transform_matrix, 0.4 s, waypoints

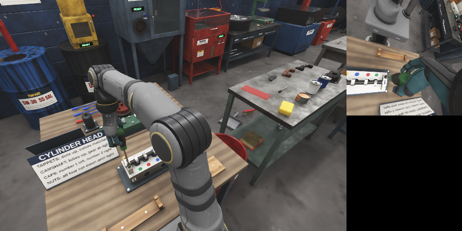R 452 51 312, 30 -23 -93, -73 57 -38, 40, tips 13 13 104, 21 65 105, 5 66 106. Base. Camera 11 113 753, 64 -41 -65, -54 -84 0
matrix: -0.617 -0.728 0.298 0.452 -0.787 0.573 -0.230 0.051 -0.003 -0.377 -0.926 0.312; gripper: 0.040; thumb: 0.013 0.013 0.104; index: 0.021 0.065 0.105; middle: 0.005 0.066 0.106
base: 0.000 0.000 0.000

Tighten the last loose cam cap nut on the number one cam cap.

matrix: -0.617 -0.728 0.299 0.453 -0.787 0.573 -0.231 0.051 -0.003 -0.377 -0.926 0.311; gripper: 0.037; thumb: 0.013 0.016 0.104; index: 0.020 0.063 0.105; middle: 0.005 0.063 0.106
